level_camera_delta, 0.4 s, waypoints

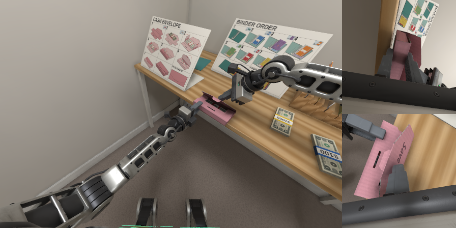R 222 345 396, -36 85 39, 22 -33 92, 0. L 132 400 400, 71 -1 70, -1 -100 -1, 24. Base. Camera 1200, 0 75 66, 100 0 0

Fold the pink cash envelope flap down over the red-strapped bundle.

R488522498482428449500 L500508500499500500491 B501500500
